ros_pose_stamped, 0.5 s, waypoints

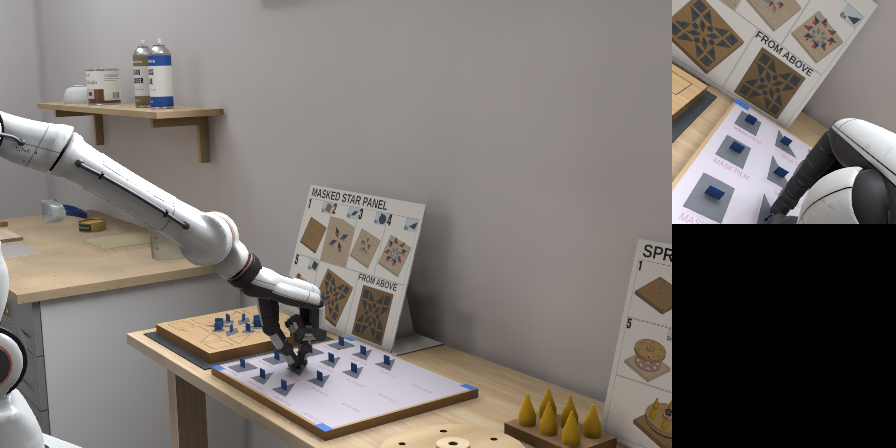R 525 -242 39, 11 -5 -99, 89 -44 12, 0, tips 21 58 176, 23 75 178, 9 61 101, -14 57 89, -30 56 81. Base. Camera -714 -1311 563, 78 61 -17, 61 -79 -3
pose: {position: {x: 0.5254, y: -0.2424, z: 0.0390}, orientation: {x: 0.847, y: 0.528, z: 0.033, w: 0.050}}
gripper: {position: 0.0000}
thumb: {thumb_x: 0.0211, thumb_y: 0.0583, thumb_z: 0.1759}
index: {index_x: 0.0233, index_y: 0.0754, index_z: 0.1783}
middle: {middle_x: 0.0093, middle_y: 0.0610, middle_z: 0.1005}
ring: {ring_x: -0.0137, ring_y: 0.0572, ring_z: 0.0895}
little: {little_x: -0.0299, little_y: 0.0564, little_z: 0.0806}
base: {forward: 0.0000, left: 0.0000, turn_left: 0.000}

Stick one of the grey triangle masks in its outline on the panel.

pose: {position: {x: 0.5262, y: -0.2422, z: 0.0461}, orientation: {x: 0.849, y: 0.524, z: 0.033, w: 0.050}}
thumb: {thumb_x: 0.0220, thumb_y: 0.0678, thumb_z: 0.1739}
index: {index_x: 0.0253, index_y: 0.0633, index_z: 0.1744}
middle: {middle_x: 0.0093, middle_y: 0.0613, middle_z: 0.0919}
ring: {ring_x: -0.0141, ring_y: 0.0584, ring_z: 0.0817}
little: {little_x: -0.0299, little_y: 0.0584, little_z: 0.0744}
